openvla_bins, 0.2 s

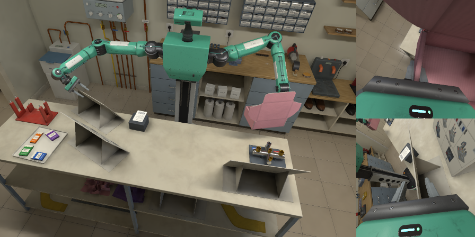R -661 -182 1664, 73 56 39, -54 82 -18, 50. L 727 -8 1683, 4 94 33, -99 9 -14, 9. Base. Camera 1308, 4 -72 -70

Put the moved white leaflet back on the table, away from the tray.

132 131 130 130 126 129 117 128 128 128 128 128 128 10 128 128 128
